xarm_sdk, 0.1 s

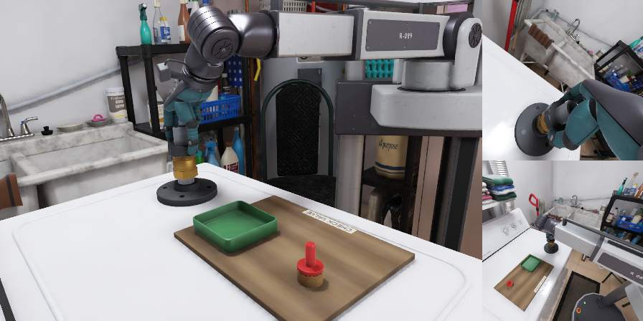R 440 -536 106, 1 0 -100, -65 -76 -1, 52, tips 15 13 122, 24 81 123, 6 81 123, -8 30 75, -17 31 66. Camera 1085 -270 287, -93 -21 -30, -21 98 -4
arm.set_servo_cartesian([440.2, -535.5, 106.0, -179.6, -0.2, -40.4])
arm.set_gripper_position(479)
arm.move_thumb(15.5, 13.2, 122.1)
arm.move_index(23.7, 80.9, 123.2)
arm.move_middle(5.8, 80.5, 122.6)
arm.move_ring(-8.3, 30.4, 74.9)
arm.move_little(-17.1, 31.0, 66.5)

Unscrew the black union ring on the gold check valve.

arm.set_servo_cartesian([439.6, -536.2, 106.4, -179.9, -0.7, -12.9])
arm.set_gripper_position(338)
arm.move_thumb(16.0, 30.9, 118.6)
arm.move_index(22.6, 68.8, 122.1)
arm.move_middle(5.8, 69.9, 120.5)
arm.move_ring(-8.3, 29.4, 70.8)
arm.move_little(-16.1, 30.0, 62.4)
